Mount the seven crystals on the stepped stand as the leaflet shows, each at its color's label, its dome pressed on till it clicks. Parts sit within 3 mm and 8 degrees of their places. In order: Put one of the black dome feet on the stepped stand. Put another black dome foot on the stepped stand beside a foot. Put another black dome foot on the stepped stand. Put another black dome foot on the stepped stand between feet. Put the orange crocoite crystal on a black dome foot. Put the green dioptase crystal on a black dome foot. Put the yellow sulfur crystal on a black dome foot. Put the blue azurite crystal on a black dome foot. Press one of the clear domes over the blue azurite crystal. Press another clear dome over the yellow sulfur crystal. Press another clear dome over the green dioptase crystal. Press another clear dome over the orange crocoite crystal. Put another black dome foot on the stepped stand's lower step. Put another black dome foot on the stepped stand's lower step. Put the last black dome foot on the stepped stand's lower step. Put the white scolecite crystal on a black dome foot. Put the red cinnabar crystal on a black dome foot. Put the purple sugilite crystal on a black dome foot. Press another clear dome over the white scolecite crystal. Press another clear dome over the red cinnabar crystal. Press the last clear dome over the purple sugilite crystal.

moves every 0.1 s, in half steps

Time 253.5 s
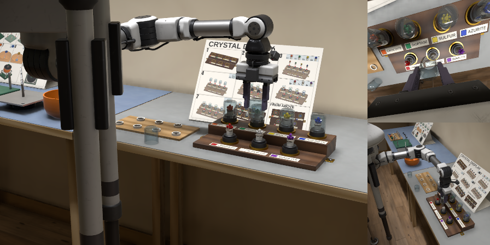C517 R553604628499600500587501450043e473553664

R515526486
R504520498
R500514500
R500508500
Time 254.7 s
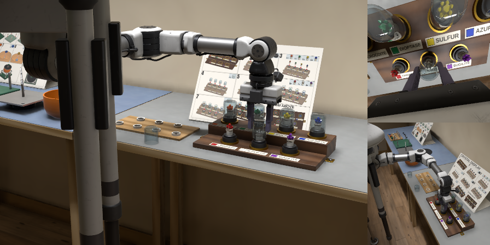C517 R556619626500600500587500450043e474560664

R500526500
R500524500
R500526500
R500530500
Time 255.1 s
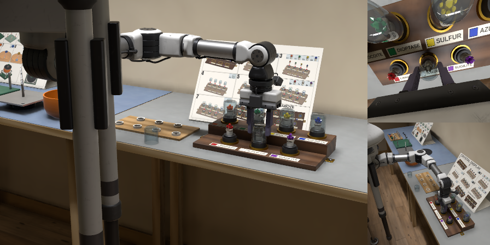C517 R556622626500600500587500450043e474562664

R500536500
R500538500
R500534500
R500524500
R500512500
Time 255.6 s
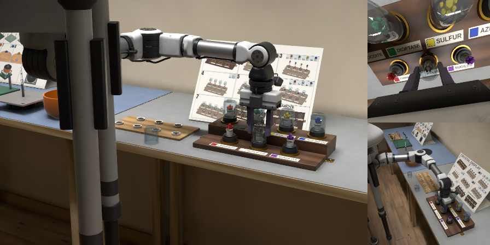C517 R556623626500600500587500450043e475562663

R500502500
R500496500
R500494500
R500492500
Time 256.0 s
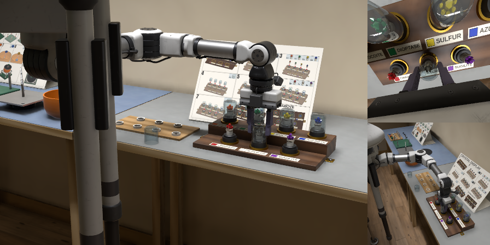C517 R556622626500600500587500450043e474561664

hold
hold
hold
R500506500
R500512500
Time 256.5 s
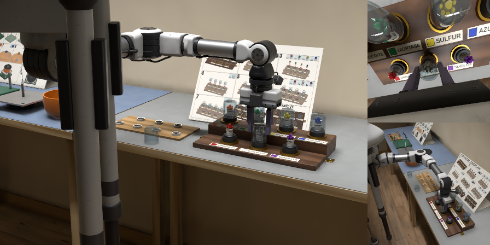C517 R556622626500600500587500450043e474561664

R500510500
R500506500
hold
hold
R500506500500500500521
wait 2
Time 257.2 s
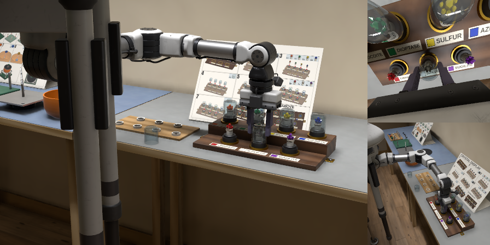C517 R556623626500600500587500450043e475561664

hold
hold
hold
R500488500
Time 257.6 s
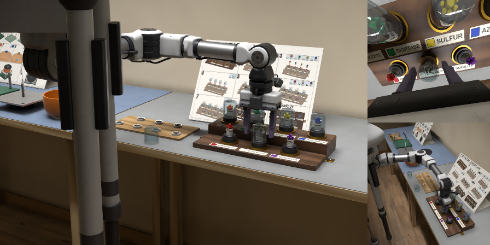C517 R556623626500600500587500450064e474562664

R500470500
R499446502
R496424502
R488408506e492458504
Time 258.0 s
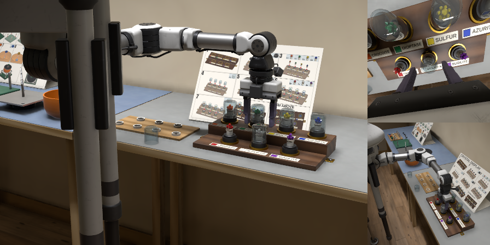C517 R556613626500600500587500450064e474556664

R476400512e482460511
R459408524e466460522
R438424539
R421456548
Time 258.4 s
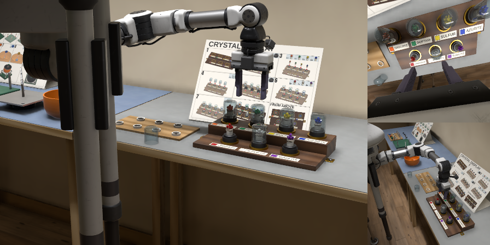C517 R548594631500600500587500450064e467548669

R410488553
R403510552
R402518551
R400522547
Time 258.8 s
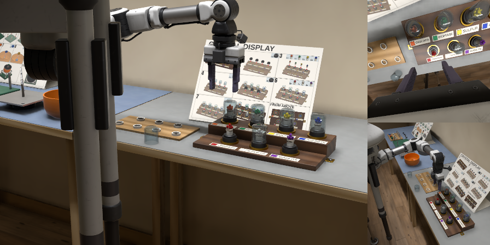C517 R528594642501600500587499450064e447549679

R398524543
R397522540
R396520539
R395522536
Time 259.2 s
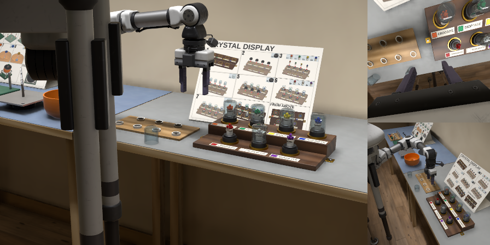C517 R509597650501600500587499450064e424552685

R396522535502500501500e389526504
R396522535
R395520534e382500484
R393520532e375484474
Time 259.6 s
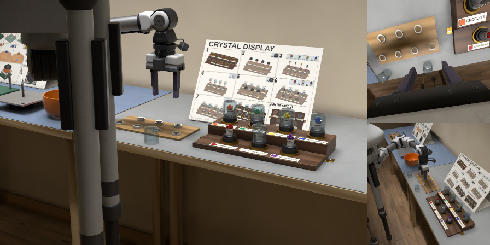C517 R485602658501600500587499450064e399556685

R393520530e376492465
R394520531499500502500e384510458
R394522531e386520449
R394520531e390524440
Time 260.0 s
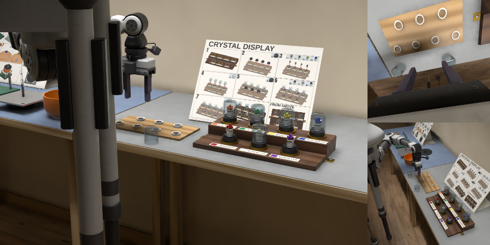C517 R462607664501600500587499450064e373557676

R393520530
R394520531
R400522530
R416526525500500503500
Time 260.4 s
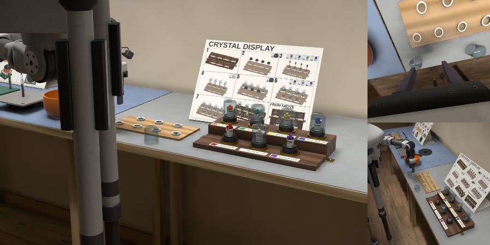C517 R440611671501600500587499450064e351562660

R434532518
R458532513
R481530506
R496522502
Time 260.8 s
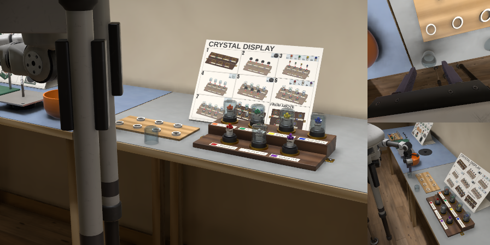C517 R431617673500600500587500450064e344566651

R500514500
R500508500
hold
hold
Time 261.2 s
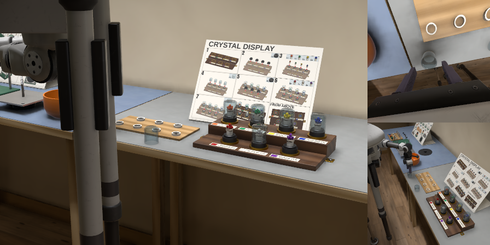C517 R431620673500600500587500450064e343567651

hold
R502520501
R503540502
R502546501
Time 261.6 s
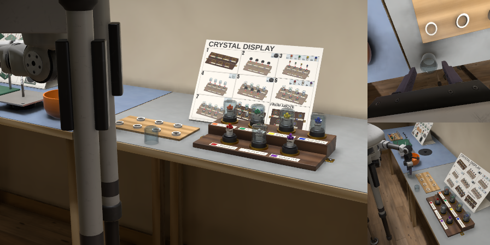C517 R431625673500600500587500450064e344569651

R500540500
R500530500e496522495
R500520500
hold
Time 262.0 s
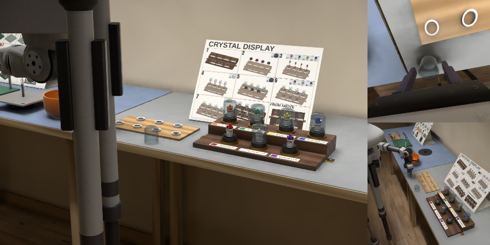C517 R431631673500600500587500450064e344573651

hold
hold
R500500500500500500472
hold
hold
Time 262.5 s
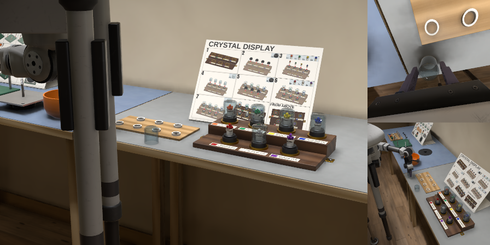C517 R431631673500600500587500450047e344573651

hold
hold
hold
R501490498
R503472500500500500490
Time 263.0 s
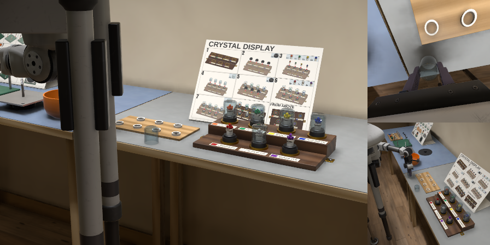C517 R431629673500600500587500450043e344572651

R520460493
R550458483
R578466473
R590474470e581494578
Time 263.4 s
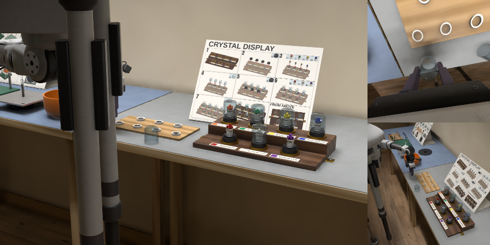C517 R443621669499600500587501450043e351568660

R596480469
R597482468
R595482466
R595480466500500497500
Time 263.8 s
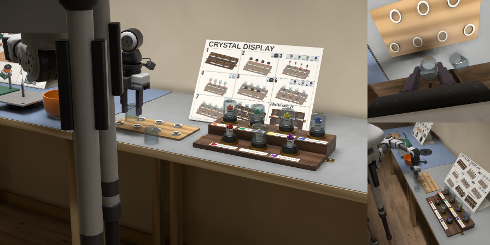C517 R463617662499600500587501450043e372566675

R597480468
R597480468e612490541
R595482466e612490534
R595482466e612490524
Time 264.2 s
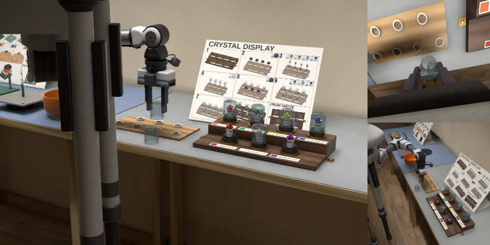C517 R480614657500600500587500450043e395563684

R595480466
R597478468
R595484466
R594480468
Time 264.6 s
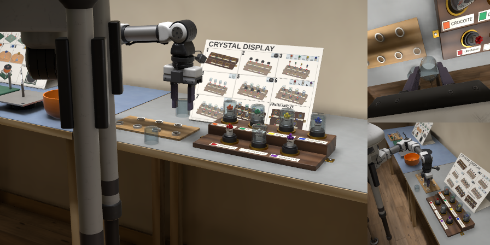C517 R503609649499600500587501450043e419560686

R594480468
R595480466
R595480466e598490476
R595482466
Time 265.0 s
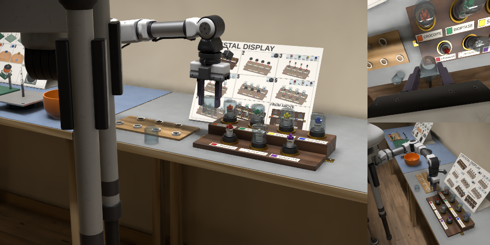C517 R520606643499600500587501450043e441556682

R587492470
R571504476
R546516485
R519524494
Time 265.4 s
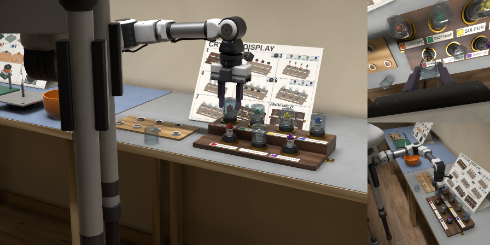C517 R536607637499600500587501450043e455556676

R504522501
R499514502
R500506500
hold
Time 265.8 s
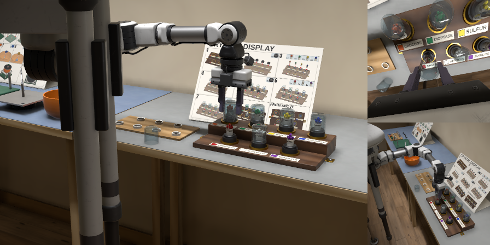C517 R536609637500600500587500450043e455558676

hold
hold
R499524502
R499544502
R499552502
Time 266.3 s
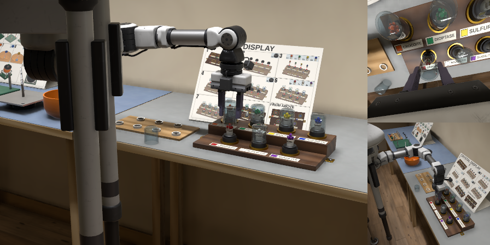C517 R536614638500600500587500450043e455560677

R499544502
R500534500
R500526500
R500524500
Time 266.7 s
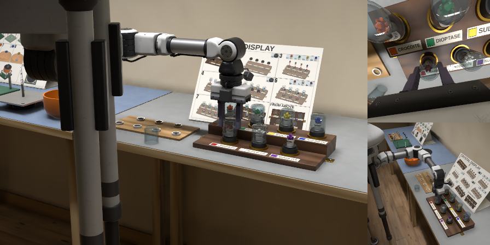C517 R536622638500600500587500450043e455563677

R500524500
R500528500
R500534500
R500536500
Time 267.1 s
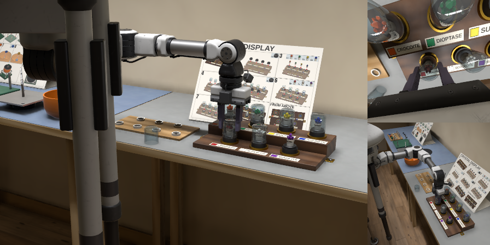C517 R536623638500600500587500450043e455564677

hold
R500524500
R500512500
R500502500
R500496500e496504502
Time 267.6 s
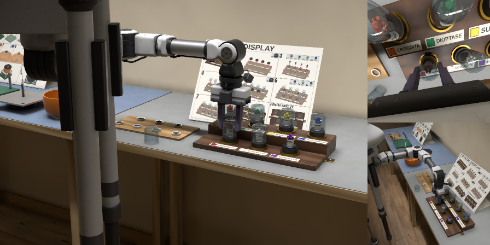C517 R536623638499600500587501450043e455564677

R500492500
hold
hold
hold
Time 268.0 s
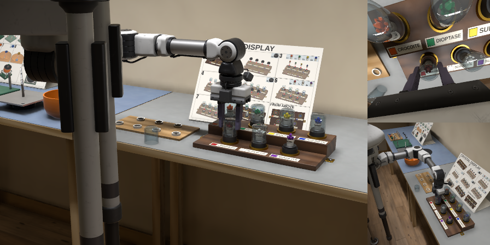C517 R536622638500600500587500450043e455564677

hold
R500506500
R500512500
R500510500
hold
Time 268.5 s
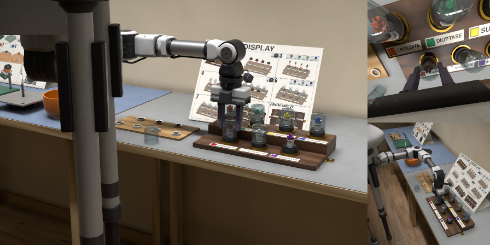C517 R536623638500600500587501450043e455564677

hold
R500506500498500499521
hold
hold
hold
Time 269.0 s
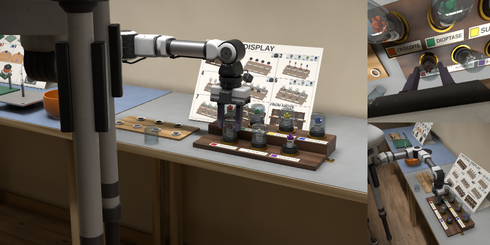C517 R536623638500600500587500450052e455565677

hold
hold
R500488500
R500470500
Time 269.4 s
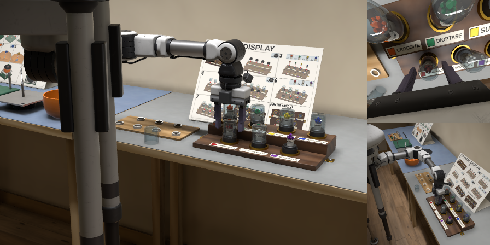C517 R536622638500600500587500450064e454565677

R498446499500502500500
R494424498502508501500
R484412495502514501500
R469412492500518500500
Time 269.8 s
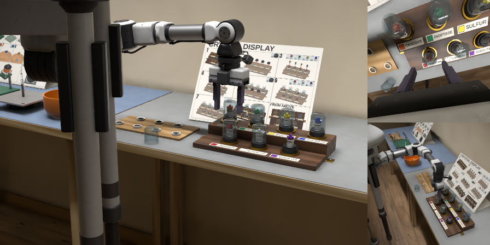C517 R533606637500600500583500444064e454557677

R448436489500518500500
R425476486500518500500
R409508492500520500500
R403522502500520500500e420522527
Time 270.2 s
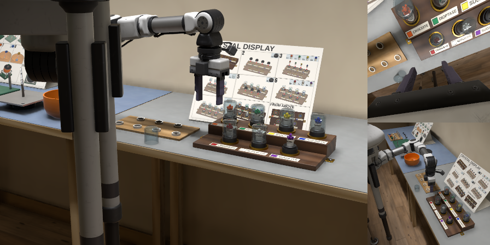C517 R517601635501600500574499433064e443554681

R403526512500520503500e416530525
R406528519500520503500
R406528525499520502500
R407528528499520502500
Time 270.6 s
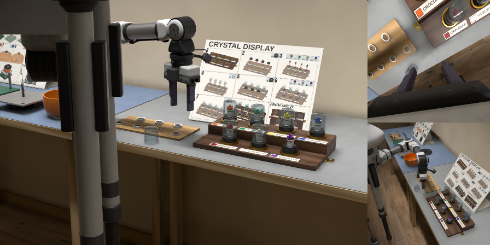C517 R498607639501600500564500423064e424560686

R407526530499520502500
R410528530502520501500
R420532527502518501500
R437536520499514502500
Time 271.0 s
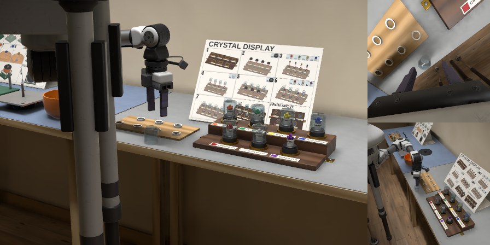C517 R480613645500600500553500415064e402564685

R459536514499510502500
R481532506
R496524502
R500514500
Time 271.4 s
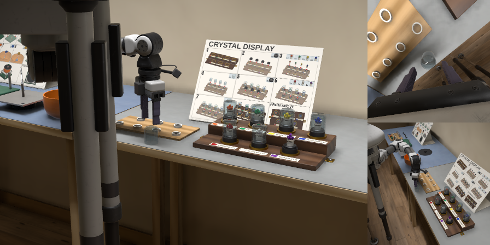C517 R476619646500600500550500413064e394568684

R502506501
hold
hold
hold
R500522500
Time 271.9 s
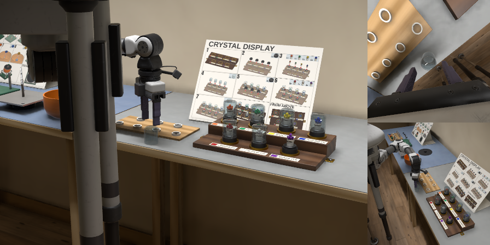C517 R476619646500600500550500413064e395569684

R500542500
R499548502e492530497
R500542500e498528496
R500532500
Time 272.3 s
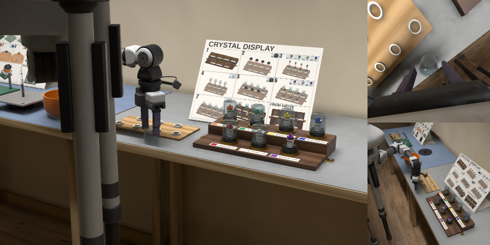C517 R476628646500600500550500413064e394574683

R500520500
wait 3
R500500500500500500472
hold
hold
